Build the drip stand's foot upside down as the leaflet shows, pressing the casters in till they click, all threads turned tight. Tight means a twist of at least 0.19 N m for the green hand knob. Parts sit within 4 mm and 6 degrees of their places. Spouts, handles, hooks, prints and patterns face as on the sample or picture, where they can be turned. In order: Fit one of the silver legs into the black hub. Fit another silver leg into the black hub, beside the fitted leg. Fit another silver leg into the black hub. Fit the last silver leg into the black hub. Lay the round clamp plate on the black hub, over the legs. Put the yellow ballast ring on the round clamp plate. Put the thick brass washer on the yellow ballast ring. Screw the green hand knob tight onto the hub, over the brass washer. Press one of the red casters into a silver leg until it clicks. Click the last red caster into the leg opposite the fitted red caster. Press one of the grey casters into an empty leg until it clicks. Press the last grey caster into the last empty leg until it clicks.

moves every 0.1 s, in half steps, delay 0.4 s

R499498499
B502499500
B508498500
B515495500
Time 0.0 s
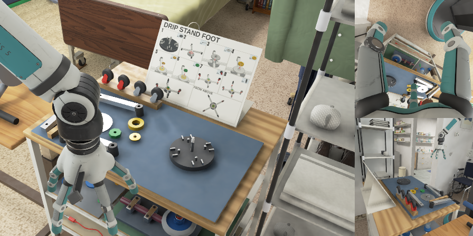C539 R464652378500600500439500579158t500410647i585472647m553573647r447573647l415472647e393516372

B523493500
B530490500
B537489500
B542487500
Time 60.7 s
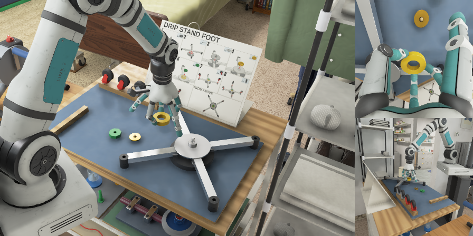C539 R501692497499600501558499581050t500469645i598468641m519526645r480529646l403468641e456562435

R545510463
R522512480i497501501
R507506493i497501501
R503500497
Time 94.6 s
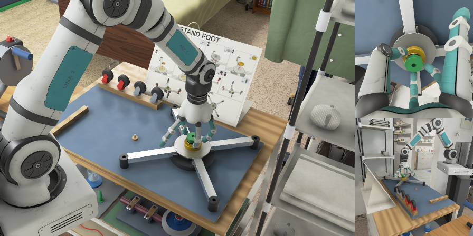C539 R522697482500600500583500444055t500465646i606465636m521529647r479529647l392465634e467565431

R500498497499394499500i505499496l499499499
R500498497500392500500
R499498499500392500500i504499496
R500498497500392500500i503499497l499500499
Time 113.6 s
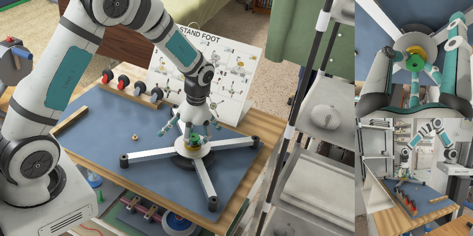C539 R522698481500600501522501402036t500474645i599468640m520520645r489522645l402468641e467565431

R500484497t500502499r500499499
R496466501500496500500i501499500m499499499r501498499l501500501
R490446510500490500500i502500499
R473444530500474500500i503499498m498499500r500499500l498499499
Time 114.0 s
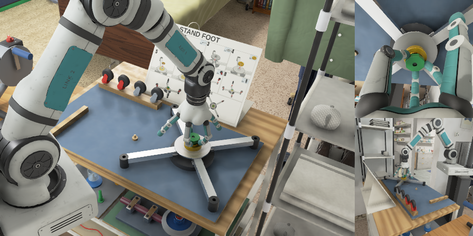C539 R522697482500600501521501402042t500471646i598468641m522521646r487524646l401468641e467565431

R453460558500454500500t500499501i506498496m498502501r497501501l493498495
R436478581500436500500t500498501m497503501r495502501l491497493
R427490595500424500500t500497501i509497492r495502501l494498495
R423498602501418501500t500498501m499502500l496499496
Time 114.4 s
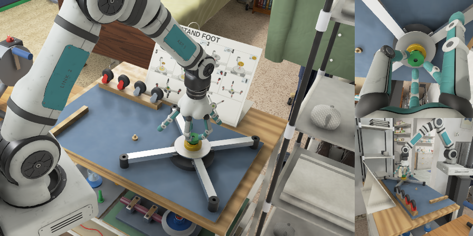C539 R521690483500600501526501404039t500473645i599468641m521520645r488523645l402468641e462562429

R421498603501418501500i507498494r498501501l496499496
R421498600501418501500i505499496
R421498600501418499500
R421498600503418500500i504499497m499501500
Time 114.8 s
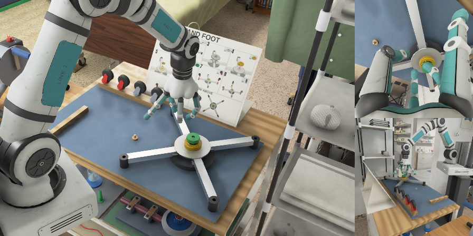C539 R507686502500600500569500428042t500471646i604466637m518523646r484524646l397466637e457563437

R420496602501418501500i504499497
R421496600501420501500i504499496l495498496
R421498600501420499500i504499496
R421498600501418499500
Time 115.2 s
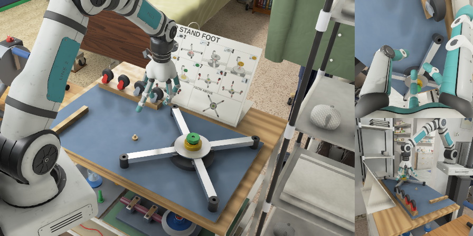C539 R490686524500600500598500481044t500470647i607465634m518524646r482525647l397466637e452569448

R420500602501418501500l496499497
R427510595501424501500l496499496
R436524581501432501500i504498496
R453528558503450500500l496499496
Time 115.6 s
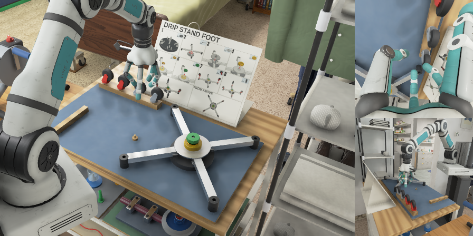C539 R473686546500600500592500540044t500470647i609465633m517525646r482525647l393465635e446578460

R473522533503472500500
R490510512503488500500
hold
hold
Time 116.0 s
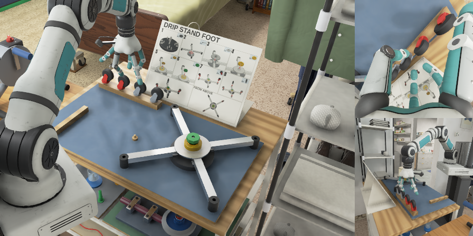C539 R458689566500600499558501581044t500470647i610464632m517525646r482525647l392465634e441593472

Rl498499498
Ri501500499l496498496
R497500497497500497500m500499500r500499500l496499496
R492504497496498493500
